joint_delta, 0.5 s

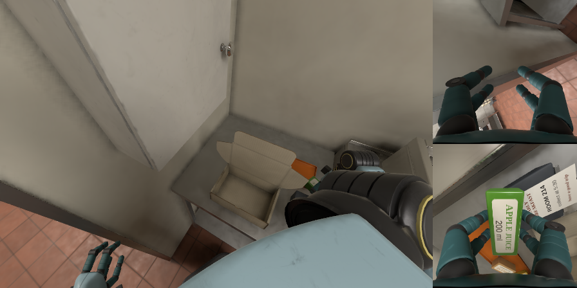R joints -51 19 54 114 48 -88 -124, 125 -541 128, 1 -1 -100, 0 100 -1, 42, tips 19 -29 131, 19 29 131, -19 29 131, -19 -29 131. L joints -23 78 -43 133 -47 -31 96, 331 199 157, 72 -38 -58, -51 26 -82, 40, tips 19 28 131, 19 -28 131, -19 -28 131, -19 28 131. Torso joints 858. Base. Head -31 50. Camera 115 -41 754, 54 -33 -77, -52 -85 0

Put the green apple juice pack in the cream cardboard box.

R498246465709359452706485t500512497i500480495m500480494r500520494 L501499500499500501499501t500500500i500500500m500500500r500500500 B500500500 E501500
